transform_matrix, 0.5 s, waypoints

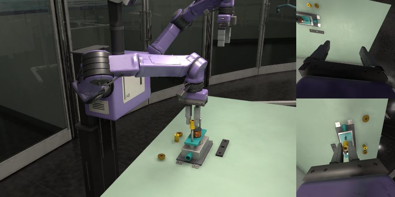R 475 -159 161, 0 0 -100, -100 -4 0, 19. L 475 242 393, 0 0 -100, 0 100 0, 94. Base. Camera 793 -1079 609, -45 82 -35, 88 47 -3
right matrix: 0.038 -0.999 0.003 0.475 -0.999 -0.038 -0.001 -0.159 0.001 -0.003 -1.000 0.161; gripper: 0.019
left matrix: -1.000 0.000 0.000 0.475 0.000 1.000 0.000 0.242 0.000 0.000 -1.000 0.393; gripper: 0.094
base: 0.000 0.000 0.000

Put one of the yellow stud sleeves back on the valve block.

right matrix: 0.040 -0.999 0.004 0.475 -0.999 -0.040 0.005 -0.159 -0.005 -0.004 -1.000 0.147; gripper: 0.014
left matrix: -1.000 0.000 0.000 0.475 0.000 1.000 0.000 0.242 0.000 0.000 -1.000 0.392
base: 0.000 0.000 -0.001
